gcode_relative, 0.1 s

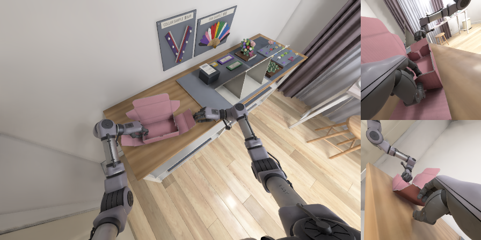R 543 -240 826, 28 66 -69, 21 66 72, 31, tips 15 24 124, 23 70 125, 5 70 125, -11 40 66, -27 37 60. L 554 101 808, -11 -27 -96, -22 95 -25, 0, tips 15 -41 106, 21 -53 110, 5 -45 63, -12 -42 55, -28 -40 51. Base. Camera 223 -21 1490, 46 -15 -87, -32 -95 0

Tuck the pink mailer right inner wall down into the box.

T1 G91 G1 X0.8 Y10.0 Z7.7 A0.6 B-0.1 C0.6 S31.7
T2 G91 G1 X0.0 Y0.0 Z0.0 A0.0 B0.0 C0.0 S0.2
